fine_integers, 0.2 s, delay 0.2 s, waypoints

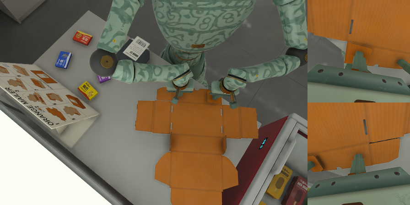R 331 -79 16, 2 10 -100, -10 -99 -10, 0. L 352 84 22, 0 -12 -99, -9 -99 12, 0. Base. Camera 687 -222 970, -31 2 -95, 3 100 1
33074,-7924,1555,-30398,1472,-181,0,35237,8392,2159,30189,-1308,75,0,0,0,0

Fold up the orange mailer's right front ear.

32884,-13921,3555,-30398,1475,-182,0,35237,8392,1359,30191,-1270,161,0,8,10,7
